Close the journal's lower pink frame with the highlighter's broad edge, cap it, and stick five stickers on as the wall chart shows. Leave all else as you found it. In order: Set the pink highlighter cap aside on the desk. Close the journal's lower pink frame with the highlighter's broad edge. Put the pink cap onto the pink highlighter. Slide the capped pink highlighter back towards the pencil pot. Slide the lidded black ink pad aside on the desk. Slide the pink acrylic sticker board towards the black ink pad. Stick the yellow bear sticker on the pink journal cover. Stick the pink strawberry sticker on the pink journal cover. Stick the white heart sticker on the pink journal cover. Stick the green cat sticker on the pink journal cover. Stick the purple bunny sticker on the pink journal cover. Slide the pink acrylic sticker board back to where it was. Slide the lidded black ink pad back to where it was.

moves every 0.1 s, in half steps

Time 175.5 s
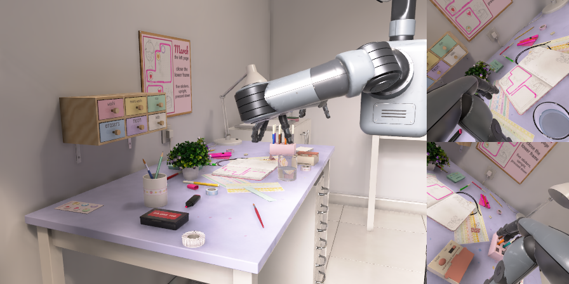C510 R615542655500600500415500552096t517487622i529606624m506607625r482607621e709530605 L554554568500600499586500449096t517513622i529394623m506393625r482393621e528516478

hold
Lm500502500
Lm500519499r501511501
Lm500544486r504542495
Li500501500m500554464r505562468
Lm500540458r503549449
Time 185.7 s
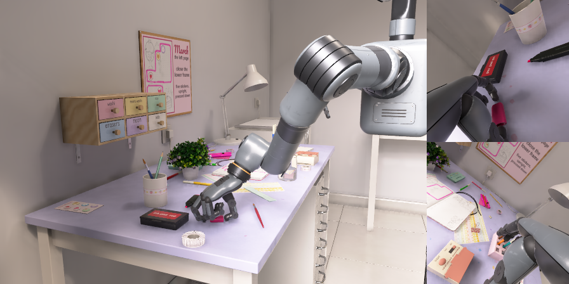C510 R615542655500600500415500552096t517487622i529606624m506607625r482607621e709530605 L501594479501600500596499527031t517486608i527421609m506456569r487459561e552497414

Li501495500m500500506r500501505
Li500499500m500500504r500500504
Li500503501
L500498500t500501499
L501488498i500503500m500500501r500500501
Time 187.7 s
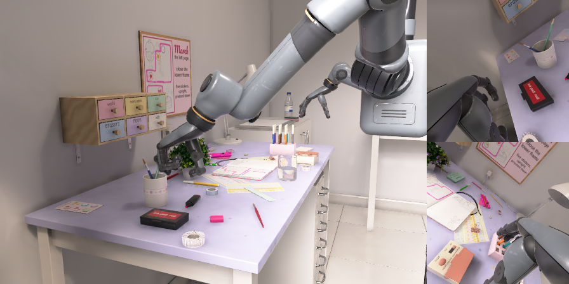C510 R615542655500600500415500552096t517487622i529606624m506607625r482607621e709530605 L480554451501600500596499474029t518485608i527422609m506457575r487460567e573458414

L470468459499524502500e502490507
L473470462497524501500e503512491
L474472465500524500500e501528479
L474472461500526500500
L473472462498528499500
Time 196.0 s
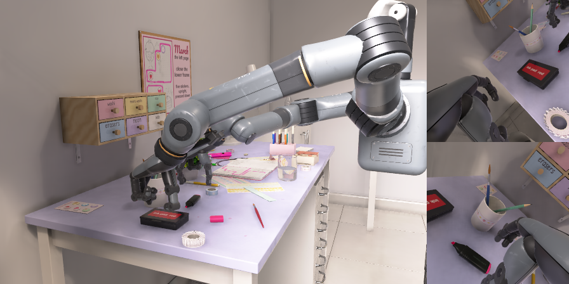C510 R486579524500600500404500528065t517505624i527586625m506587625r487540567e582531574 L470568437499600500583501444029t518485608i527422609m506457575r487460567e571490411

Rt500511500i499489500m500488500
Rt500511500i500495500m500495500
Rt500508500i500495500m500495500
Rt500502499i500496499m500496499r500500499
Rt501515497i499489498m500489497r500500497
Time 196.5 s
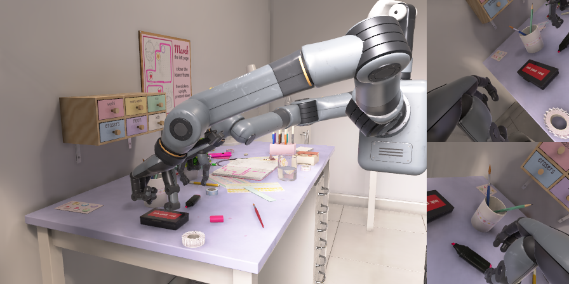C510 R486579524500600500404500528040t517518624i526574625m506575624r487540567e582531574 L470568437499600500583501444029t518485608i527422609m506457575r487460567e571490411

Rt500501500i500499500m500499500r500500499
R500506500t500511499i500496500m500496500r500500499
R500516496t499494501i500505501m500504502r500500502e498496495
R497530490m500503501e498494489
R496540488r500500501e496498482
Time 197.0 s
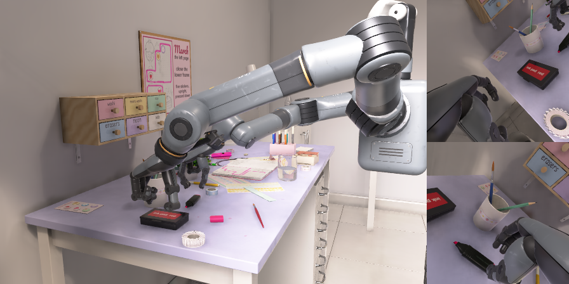C510 R485582523500600500404500528034t517522623i526573625m506573625r487540567e582531573 L470568438499600500583501444029t518485608i527422609m506457575r487460567e571490411

R498544489e496498482
R498540493500502500500e497494484
R499528497e498492489
R501518498e496492492
R500508500
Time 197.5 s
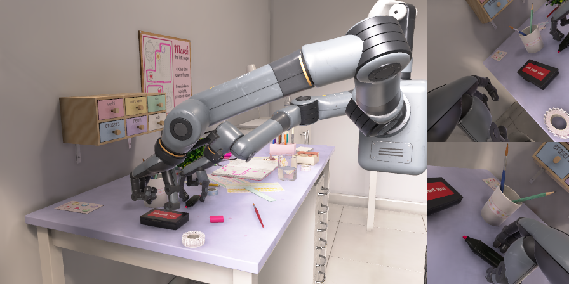C510 R485591521500600500404500529038t516520623i526574625m506574625r487540567e581529569 L470568438499600500583501444029t518485608i527422609m506457575r487460567e571490411

hold
R500508500
hold
Rt501500501
R500506500
R500504500m500499500e500496500
R500504500t501505500i500495500m500495500e501490503
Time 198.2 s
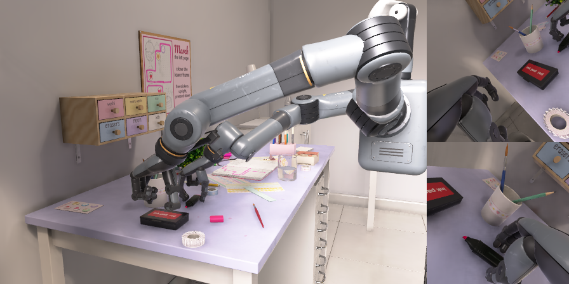C510 R485591521500600500404500529038t516520624i526574625m506574625r487540567e581528569 L470568438499600500583501444029t518485608i527422609m506457575r487460567e571490411

Rt501506500m500495500
Ri500495500m500495500
R499504502t500506500i500495500m500495500
Rt500507500i500495500m500495500
Rt500507499i500495500m500495500
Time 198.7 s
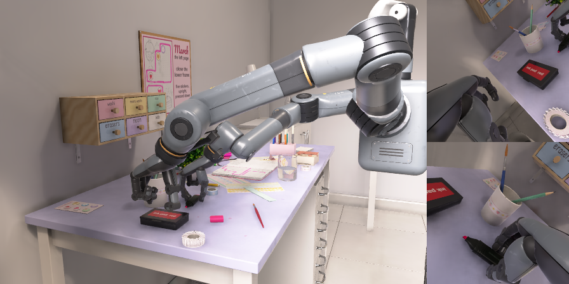C510 R485591521500600500404500529026t516524624i525566625m506565625r487540567e581527569 L470568437499600500583501444029t518485608i527422609m506457575r487460567e571490411

Rt500508499i500495500m500495500
Rt500503499i499495500m500499500
Rt501508498i500498499m500497498
Rt502515496i500495498m500494497r500500497
Rt502522494i499492497m500492496
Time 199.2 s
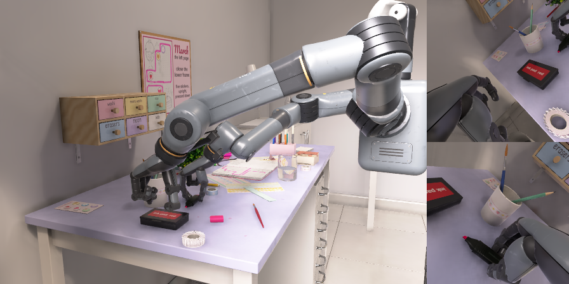C510 R485591521500600500404500529021t516526624i525563625m506563624r487540566e581527569 L470568437499600500583501444029t518485608i527422609m506457575r487460567e571490411

Rm500492497r500500497
R500494500i499491497r500500497
R500482500r500500497e499482504
R503472503m500491496r500500497e497474509
R505468508503498499500
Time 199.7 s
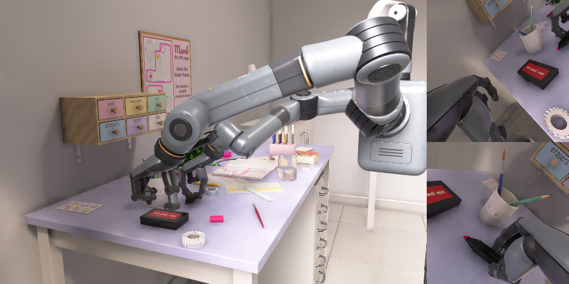C510 R485587521500600500404500529019t516527624i525563625m506563625r487541561e581524570 L470568438499600500583501444029t518485608i527422609m506457575r487460567e571490411

R514464520505498498500r500501497
R526460535508496496500
R538464552513492494500
R550474567516490491500r500501498
R557484576516490491500e523466577
